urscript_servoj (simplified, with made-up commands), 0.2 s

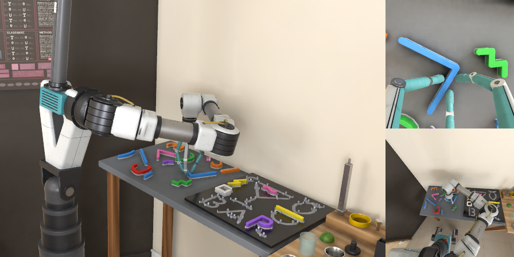R joints 81 39 -77 98 -102 95 82, 528 -107 21, 0 0 -100, -91 41 0, 26, tips 0 -19 199, 17 9 200, -17 10 199. Torso joints 266. Base. Camera -766 -1399 833, 67 66 -32, 71 -70 5
servoj([1.4068, 0.6818, -1.3467, 1.7114, -1.7807, 1.6515, 1.4235])
rq_move(217)
set_thumb([0.000, -0.019, 0.199])
set_index([0.017, 0.009, 0.200])
set_middle([-0.017, 0.010, 0.199])
set_torso([0.266])
set_base([0.000, 0.000, 0.0000])

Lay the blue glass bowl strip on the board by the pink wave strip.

servoj([1.3979, 0.6806, -1.3506, 1.7077, -1.7901, 1.6416, 1.4209])
rq_move(230)
set_thumb([0.000, -0.014, 0.199])
set_index([0.012, 0.007, 0.200])
set_middle([-0.013, 0.008, 0.199])
set_base([0.000, 0.000, -0.0001])
